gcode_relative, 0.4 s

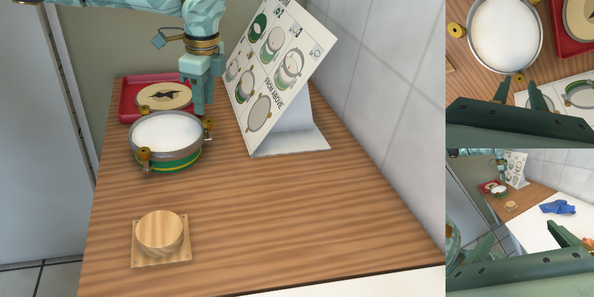R 361 -187 276, 35 81 -47, 94 -34 11, 110. L 519 505 117, 0 1 -100, 38 93 1, 36. Base. Camera 570 -143 504, -1 79 -62, 100 2 0

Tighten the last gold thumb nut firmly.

T2 G91 G1 X8.1 Y-1.1 Z0.0 A-0.2 B0.3 C6.1 S36.3
